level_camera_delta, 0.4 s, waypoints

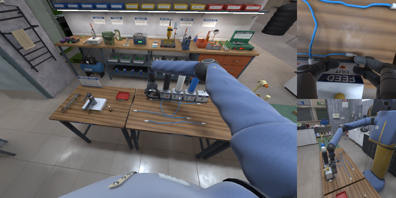R 37 783 772, 0 100 0, -99 0 12, 35, tips 0 -30 159, 15 28 160, -15 28 160. Base. Camera 857, 0 74 68, 100 0 0

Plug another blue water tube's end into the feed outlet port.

R516547497500500500505t500498500i500503500m500502500 B500501500
